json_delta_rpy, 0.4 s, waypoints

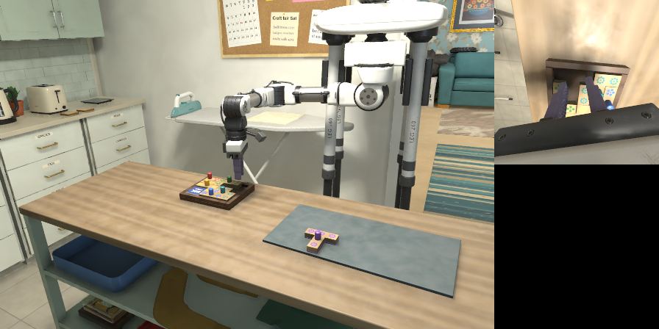R 584 -383 84, 0 1 -100, 99 17 0, 30. Base. Camera 1597 47 518, -87 -34 -34, -35 94 -5

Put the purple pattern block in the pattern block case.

{"arm": {"position": {"x": 100.2, "y": 133.4, "z": -0.1}, "rotation": {"roll": -0.3, "pitch": 0.2, "yaw": -4.2}}, "base": {"forward": -0.2, "left": -0.1, "turn_left": 0.0}}
